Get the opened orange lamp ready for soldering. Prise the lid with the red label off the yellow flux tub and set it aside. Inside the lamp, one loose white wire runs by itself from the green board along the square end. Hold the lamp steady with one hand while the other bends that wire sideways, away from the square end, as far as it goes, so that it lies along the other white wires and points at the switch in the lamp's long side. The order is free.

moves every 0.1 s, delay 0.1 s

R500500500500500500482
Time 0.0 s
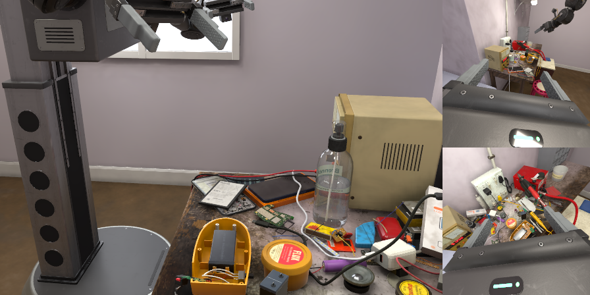C522 R487520392558550436430491430110e470432464 L505521559521507402403517480110e471542681

R503506499501500501500
R507516497503500502500
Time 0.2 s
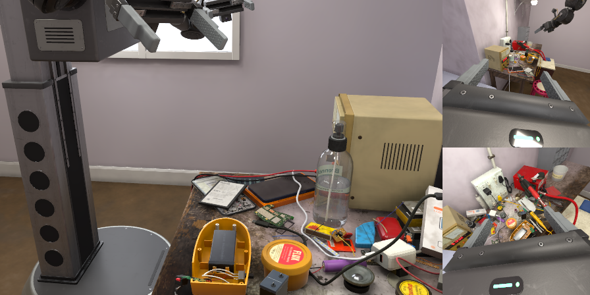C522 R487520392558550436430491430104e470432464 L505521559521507402403517480110e471542681

R513530495505500503500
R519541493506500504500
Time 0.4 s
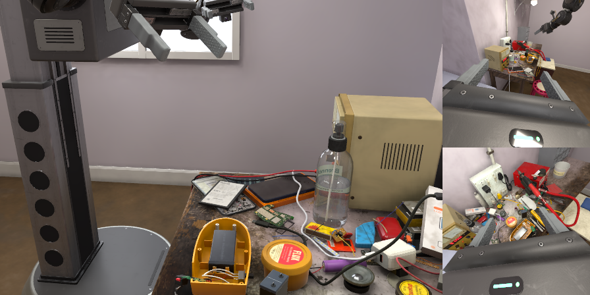C522 R489524392557552437430492429092e473435464 L505521559521507402403517480110e471542681

R522548491508499505500e535545500
R523551491508499506500e530546498
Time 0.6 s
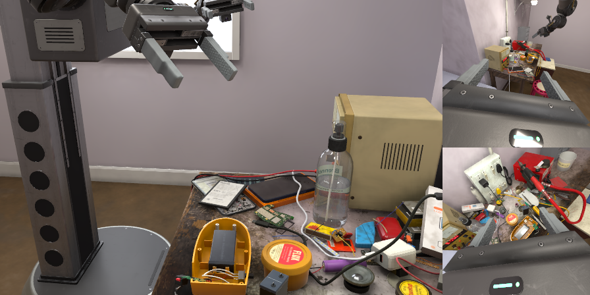C522 R493534390556557440430493429092e481443464 L505521559521507402403517480110e471542681

R522551491508500506500e525545498
R522552492508500506500
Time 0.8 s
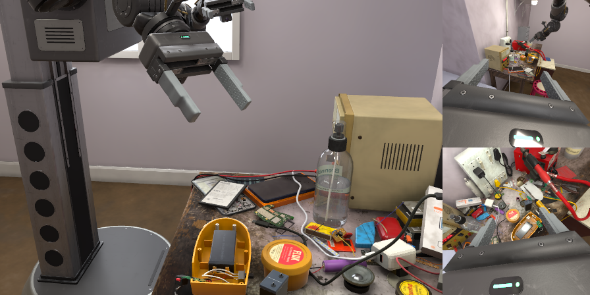C522 R498545388553563444431494428092e487453463 L505521559521507402403517480110e471542681

R523552492509500506500
R523552492509500506500
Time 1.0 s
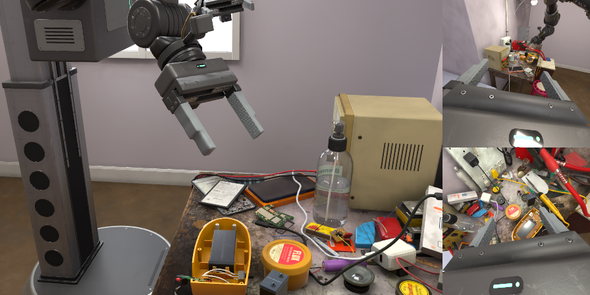C522 R503556386551569448431496427092e492462463 L505521559521507402403517480110e471542681

R521549492508500505500
R519544493507499504500e506532488
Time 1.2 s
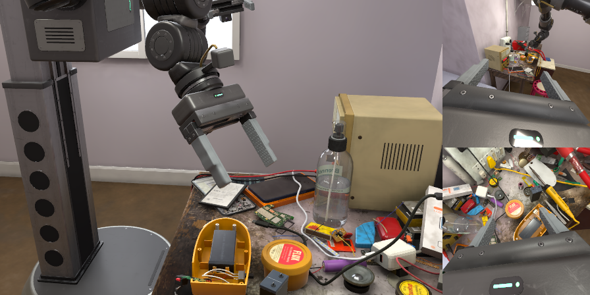C522 R507564385548573452431497427092e495471461 L505521559521507402403517480110e471542681

R515535495505499504500e503524488
R510524496504500503500
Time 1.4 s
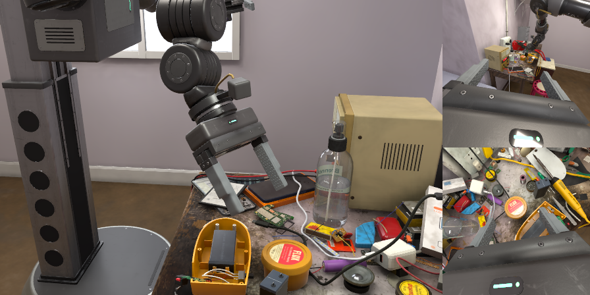C522 R511574383546577456432499427092e497479459 L505521559521507402403517480110e471542681

R506512498
hold
